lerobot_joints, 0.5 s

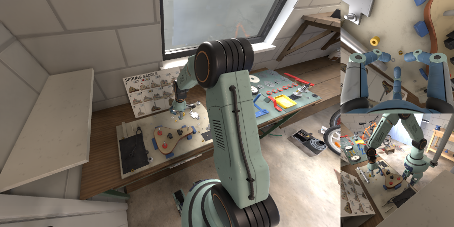R joints 6 33 101 1 40 -119, 487 -57 77, -1 0 -100, -37 93 0, 32, tips 0 -24 132, 21 12 133, -21 12 133. Torso joints 283. Base. Head -22 51. Camera 43 182 709, 59 -23 -77, -37 -93 0
{"j1.pos": 6.5, "j2.pos": 32.5, "j3.pos": 101.1, "j4.pos": 1.2, "j5.pos": 39.6, "j6.pos": -119.1, "grip.pos": 23, "thumb_x.pos": 0.0, "thumb_y.pos": -23.6, "thumb_z.pos": 132.4, "index_x.pos": 20.9, "index_y.pos": 12.4, "index_z.pos": 132.8, "middle_x.pos": -21.0, "middle_y.pos": 12.4, "middle_z.pos": 132.8, "t1.pos": 283.3, "forward.pos": 0.0, "left.pos": 0.0, "turn_left.pos": 0.0, "pan.pos": -21.6, "tilt.pos": 50.8}

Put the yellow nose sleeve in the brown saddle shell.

{"j1.pos": 12.1, "j2.pos": 39.1, "j3.pos": 93.1, "j4.pos": 2.4, "j5.pos": 41.1, "j6.pos": -139.6, "grip.pos": 23, "thumb_x.pos": 0.0, "thumb_y.pos": -24.1, "thumb_z.pos": 132.4, "index_x.pos": 20.8, "index_y.pos": 11.9, "index_z.pos": 132.4, "middle_x.pos": -21.6, "middle_y.pos": 11.8, "middle_z.pos": 132.8, "t1.pos": 283.3, "forward.pos": 0.0, "left.pos": 0.0, "turn_left.pos": 0.0, "pan.pos": -21.5, "tilt.pos": 50.8}
